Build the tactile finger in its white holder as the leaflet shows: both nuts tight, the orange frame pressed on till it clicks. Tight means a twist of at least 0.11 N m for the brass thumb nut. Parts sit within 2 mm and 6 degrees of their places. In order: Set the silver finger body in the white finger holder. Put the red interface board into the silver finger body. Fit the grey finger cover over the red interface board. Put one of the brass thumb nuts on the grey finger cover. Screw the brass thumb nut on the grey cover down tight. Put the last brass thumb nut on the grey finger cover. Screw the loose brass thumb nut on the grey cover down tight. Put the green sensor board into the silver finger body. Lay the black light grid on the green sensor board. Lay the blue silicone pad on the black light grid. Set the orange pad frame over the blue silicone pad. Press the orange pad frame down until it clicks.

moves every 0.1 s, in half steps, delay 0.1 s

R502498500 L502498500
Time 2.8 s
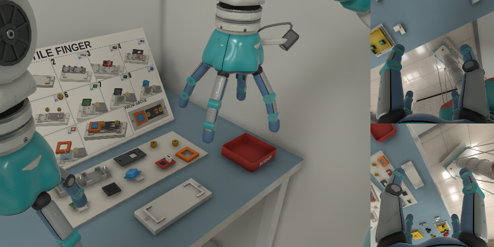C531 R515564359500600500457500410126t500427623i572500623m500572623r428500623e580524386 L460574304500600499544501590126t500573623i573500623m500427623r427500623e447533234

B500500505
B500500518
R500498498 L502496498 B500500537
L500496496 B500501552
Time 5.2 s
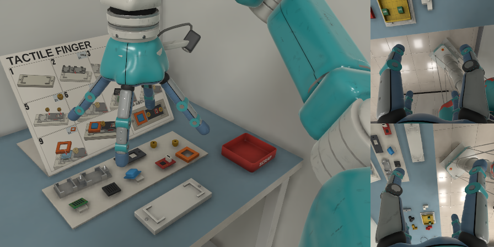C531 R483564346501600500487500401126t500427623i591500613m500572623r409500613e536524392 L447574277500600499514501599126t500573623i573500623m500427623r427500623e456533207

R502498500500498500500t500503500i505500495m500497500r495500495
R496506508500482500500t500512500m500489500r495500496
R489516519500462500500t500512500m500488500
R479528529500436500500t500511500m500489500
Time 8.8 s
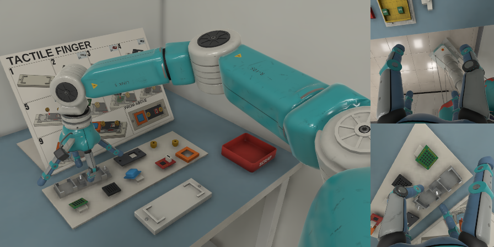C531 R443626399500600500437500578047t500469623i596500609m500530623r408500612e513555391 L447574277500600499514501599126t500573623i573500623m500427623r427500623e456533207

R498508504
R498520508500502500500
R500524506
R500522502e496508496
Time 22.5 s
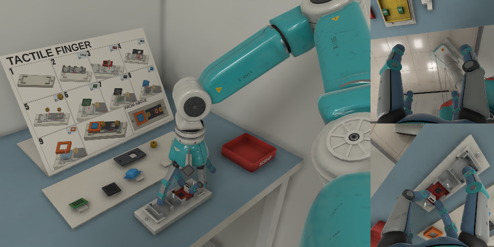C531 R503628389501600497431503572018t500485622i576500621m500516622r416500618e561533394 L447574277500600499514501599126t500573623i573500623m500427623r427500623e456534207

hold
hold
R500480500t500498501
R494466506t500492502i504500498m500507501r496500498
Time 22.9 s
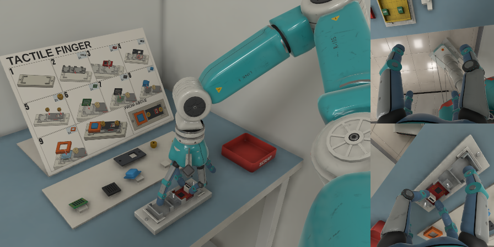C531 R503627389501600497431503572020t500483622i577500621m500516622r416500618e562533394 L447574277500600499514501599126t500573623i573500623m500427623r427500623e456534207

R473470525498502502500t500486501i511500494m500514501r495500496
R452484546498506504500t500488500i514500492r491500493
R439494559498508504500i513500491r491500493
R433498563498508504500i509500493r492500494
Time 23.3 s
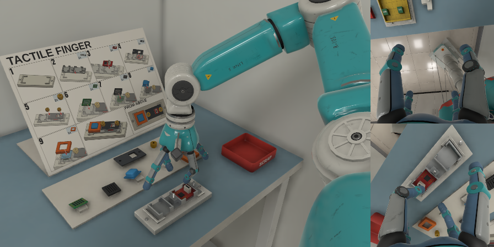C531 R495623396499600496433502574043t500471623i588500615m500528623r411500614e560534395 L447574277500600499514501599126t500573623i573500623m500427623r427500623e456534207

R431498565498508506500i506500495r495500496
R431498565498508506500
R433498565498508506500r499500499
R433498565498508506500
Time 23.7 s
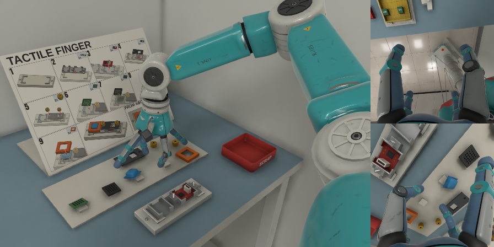C531 R478623413494600494438501579047t500470623i596500609m500530623r404500609e545542398 L447574277500600499514500599126t500573623i573500623m500427623r427500623e456534207

R439498559500508504500
R446500553500506504500r499500499
R466510536500504504500r498500498
R485520517
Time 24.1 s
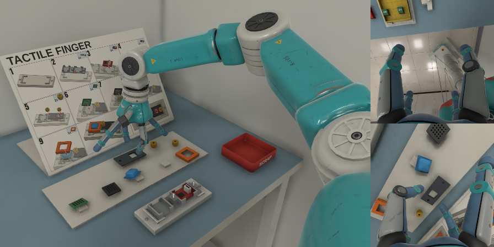C531 R467624424491599493442500581047t500470623i596500609m500530623r405500610e533549398 L447574277500600499514500599126t500573623i573500623m500427623r427500623e456534207

R496514504
hold
hold
R502506500504500494500
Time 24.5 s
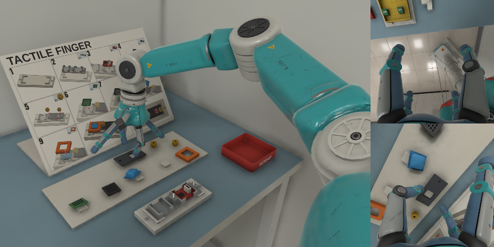C531 R466626424491599494442500581047t500470623i596500609m500530623r405500610e532551398 L447574277500600499514501599126t500573623i573500623m500427623r427500623e456534207

R502514498507502488500
R500526496e480504495
R502532498504500496500e484508497
R502522500
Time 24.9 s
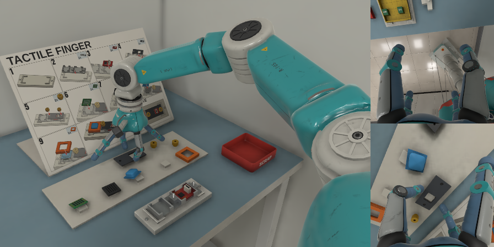C531 R466632424497600498442500582047t500470623i596500609m500530623r405500610e528552397 L447574277500600499514501599126t500573623i573500623m500427623r427500623e456534207

hold
hold
Rt500503501m500495500
Rt500504501m500494500
Rt500504500
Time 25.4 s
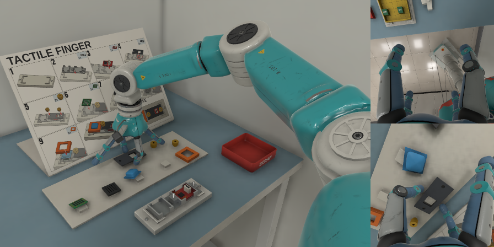C531 R466633424497600498442500582044t500471623i596500609m500529624r405500610e528553397 L447574277500600499514501599126t500573623i573500623m500427623r427500623e456534207

Rt500506500m500494500
Rt500506500m500494500
Rt500501500m500497499
Rt500505497i498500501m500491496r499500499
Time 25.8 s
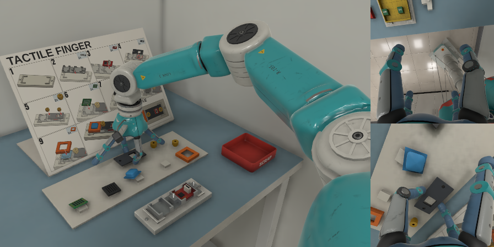C531 R466633424497600498442500582037t500474624i596500609m500525624r405500610e528553397 L447574277500600499514501599126t500573623i573500623m500427623r427500623e457534207

R502498500t500509495i496500504m500485493r502500502
Rt500512495i495500504m500482492r505500504
Ri495500504r506500505
Ri495500504r506500505
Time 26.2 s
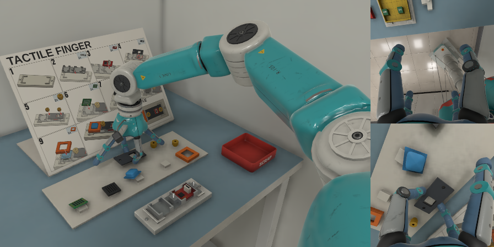C531 R466633424497600498442500582035t500475623i593500611m500523623r407500612e528553397 L447574277500600499514501599126t500573623i573500623m500427623r427500623e457534207

Ri495500504r505500504
Ri494500504r504500503
R502494500
R502480500i494500504
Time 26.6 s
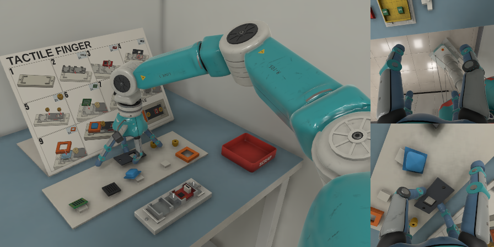C531 R466633424497600498442500582034t500476623i586500616m500523623r414500617e528553397 L447574277500600499514501599126t500573623i573500623m500427623r427500623e457534207

R504464496i494500503
R519456481
R536458466
R552472449i496500502r501500500
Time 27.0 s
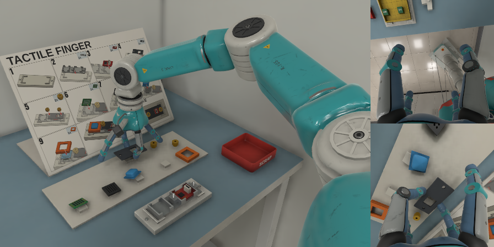C531 R469626421498600498442500582034t500475623i580500620m500523623r415500617e535547398 L447574277500600499514501599126t500573623i573500623m500427623r427500623e456534207

R563488437
R569496433
R569498433i498500501r504500502
R569498431r505500503
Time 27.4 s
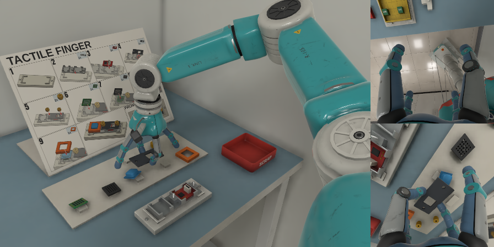C531 R480624410497600498442500582034t500475623i577500621m500523623r416500618e546541398 L447574277500600499514501599126t500573623i573500623m500427623r427500623e457534207

R567498433
R563498437r504500502
R557498445
R544496458
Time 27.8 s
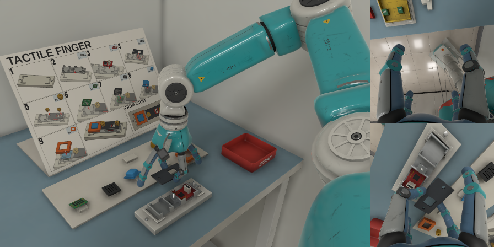C531 R496624394497600498442500582034t500475623i576500622m500523623r421500621e560534395 L447574277500600499514501599126t500573623i573500623m500427623r427500623e456534207

R533498470r502500501
R517498483
hold
hold
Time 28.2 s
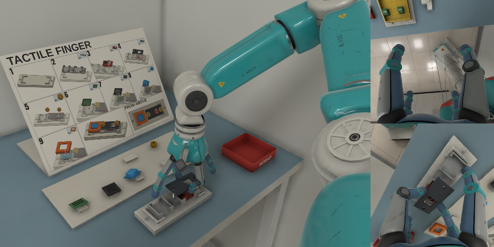C531 R502624388497600498443500582034t500475623i576500622m500523623r423500622e563532393 L447574277500600499514501599126t500573623i573500623m500427623r427500623e456534207

hold
hold
R500508500500496500500
R500516502498492502500
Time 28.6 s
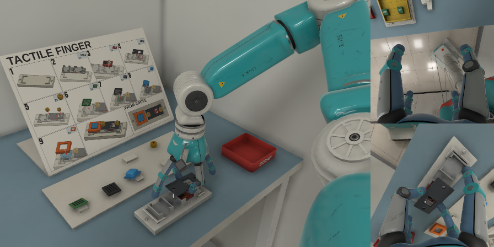C531 R502624388498600498442501582034t500475623i576500622m500523623r424500622e563532393 L447574277500600499514501599126t500573623i573500623m500427623r427500623e457534207

R500518502
R502516502500498500500
R500508500
Rt500509497m500487495
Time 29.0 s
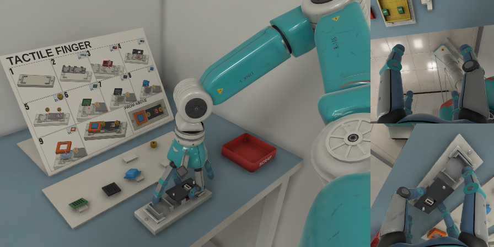C531 R501629388497600497439501580034t500475623i576500622m500523623r424500622e561533394 L447574277500600499514501599126t500573623i573500623m500427623r427500623e456534207

Rt500503499m500495499
R502498498t500499500m500501500
Rt500498500m500502500
R502498500t500497500m500503500
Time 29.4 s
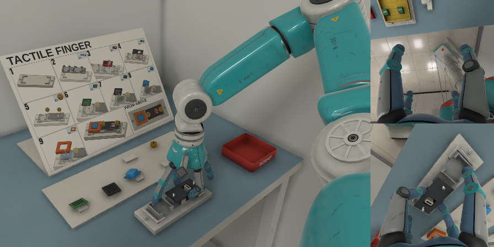C531 R501629388497600497439501580038t500474623i576500622m500525624r424500622e561533394 L447574277500600499514501599126t500573623i573500623m500427623r427500623e456534207

Rt500497500m500503500
hold
Rt500499500i510500495m500503500r490500495
Ri512500493r488500493
Ri512500493r489500493
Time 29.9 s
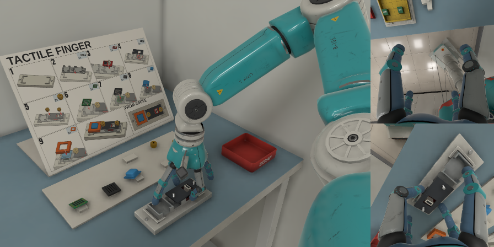C531 R501629388497600497439501580044t500471623i577500621m500528624r422500621e561533394 L447574277500600499514501599126t500573623i573500623m500427623r427500623e456534207

Ri510500493r489500492
Ri510500493r489500491
hold
Ri505500496r494500495
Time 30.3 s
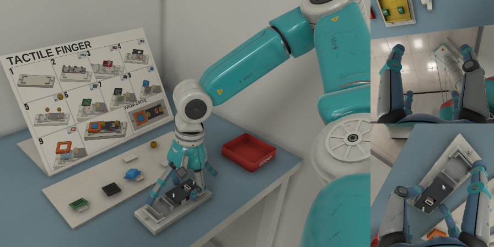C531 R501629388497600497440501580045t500471623i591500613m500529624r410500614e561533394 L447574277500600499514501599126t500573623i573500623m500427623r427500623e457534207

hold
R502494500i502500498r497500497
R502480500502500498500r498500498
R500464500504500498500
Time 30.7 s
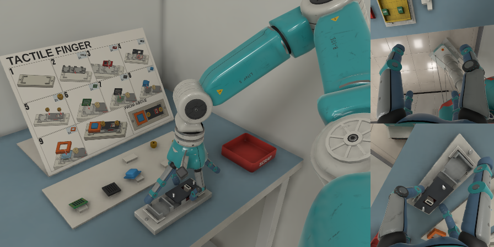C531 R501629388497600497440501580045t500471623i595500609m500529624r405500610e561533394 L447574277500600499514501599126t500573623i573500623m500427623r427500623e457534207

R500458500504500498500i502500498r498500498
R502462500504500496500
R502476498
hold
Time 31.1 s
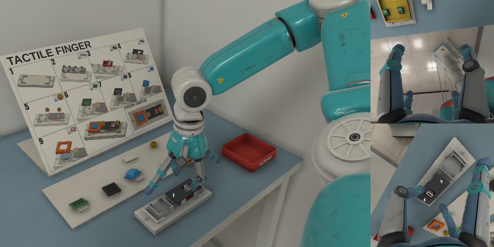C531 R502621388500600500439500580045t500471623i594500610m500529624r405500610e563531393 L447574277500600499514501599126t500573623i573500623m500427623r427500623e456534207

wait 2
Rt500497501i501500499m500502501r499500499
R500498500t500487503i496500503m500513502r504500503
Rt500474504i487500509m500528503r513500509
Rt500463500i482500511m500538500r519500511
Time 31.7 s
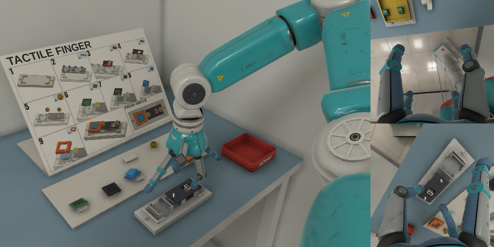C531 R501620388500600500439500580051t500467624i593500611m500532625r407500611e564531393 L447574277500600499514501599126t500573623i573500623m500427623r427500623e457534207

Ri484500508m500533497r516500508
Rt500480496r509500504
hold
hold
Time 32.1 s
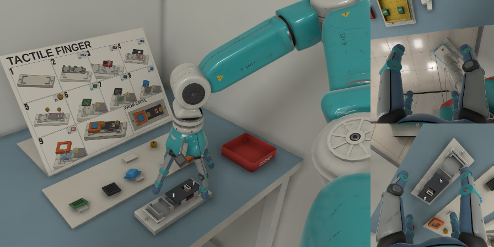C531 R501620388500600500439500580125t500431625i573500624m500569624r427500624e564531393 L447574277500600499514501599126t500573623i573500623m500427623r427500623e457534207

hold
R498482508t500509500i492500500m500492500r508500500
R493470520t500512500i487500500m500488500r512500500
R480476549500496500500t500511499i488500500
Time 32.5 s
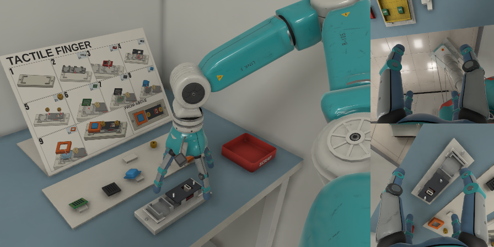C531 R501619389500600500439500580126t500429624i571500623m500571624r429500624e564531393 L447574277500600499514501599126t500573623i573500623m500427623r427500623e457534207

R470492576500492500500t500508499i489500500m500490499r509500499
R462498590500492500500t500506500i489500500m500490500r510500499
R458498594500492500500t500506500i488500500m500489500r510500500
R459498596500492500500t500505500i489500500m500488500r511500500
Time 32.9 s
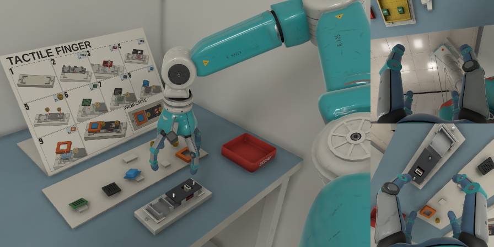C531 R495616403500600500436500577101t500442623i556500623m500557623r443500623e560533395 L447574277500600499514501599126t500573623i573500623m500427623r427500623e456534207

R461498598502492502500t500506500i488500500m500489500r512500500
R461498598502494502500t500507500i488500500m500489500r511500500
R460500594500494500500t500508500i488500500m500488500r512500500e430534507
R466516580502494500500t500509500i488500500m500488500r512500500
